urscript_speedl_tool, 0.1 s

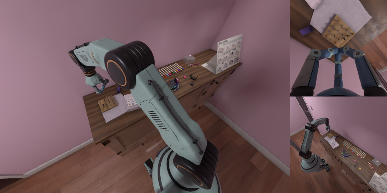R -304 492 436, 0 100 0, -73 0 -68, 0, tips 0 -10 143, 6 2 143, -6 2 143. Base. Head -31 52. Camera 645, 0 78 62, 100 0 0

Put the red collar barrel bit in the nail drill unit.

speedl(in_tool([0.047, -0.033, 0.067, 0.00, 0.00, -0.09]), a=5)
rq_move(233)
set_thumb([0.000, 0.011, -0.002])
set_index([0.000, 0.000, 0.000])
set_middle([0.000, 0.000, 0.000])
set_base([0.000, 0.000, 0.00])
set_head([0.00, 0.00])
